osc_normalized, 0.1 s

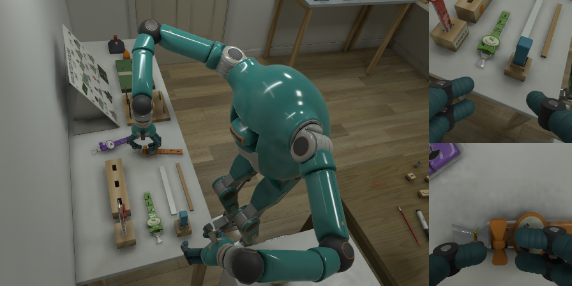R 459 -203 23, 0 0 -100, -90 44 0, 22, tips 0 -20 129, 12 19 131, -12 19 131. L 504 300 172, 9 -70 -71, -99 -13 0, 47, tips 0 33 145, 12 -32 147, -12 -32 146. Base. Camera 759 628 1040, -42 -53 -74, -85 51 11

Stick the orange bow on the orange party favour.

[0.000, 0.000, 0.002, 0.000, 0.000, 0.000, 0.65, 0.000, 0.000, 0.000, 0.000, 0.000, 0.000, 0.000, 0.000, 0.000, 0.000, 0.000, 0.000, 0.000, 0.000, 0.000, 0.25, 0.000, 0.000, 0.000, 0.000, 0.000, 0.000, 0.000, 0.000, 0.000, 0.000, 0.000, 0.000]
